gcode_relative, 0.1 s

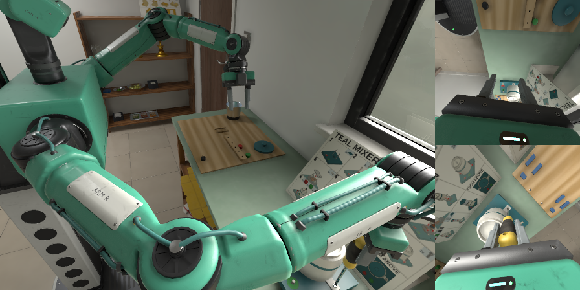R 666 -603 200, 3 -3 -100, -59 -81 0, 32. L 620 -68 312, -5 -36 -93, 99 -15 1, 50. Base. Camera 275 -729 647, 30 76 -57, 94 -35 3

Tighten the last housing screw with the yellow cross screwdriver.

T1 G91 G1 X0.0 Y-0.1 Z0.0 A0.0 B0.0 C11.0 S0.1
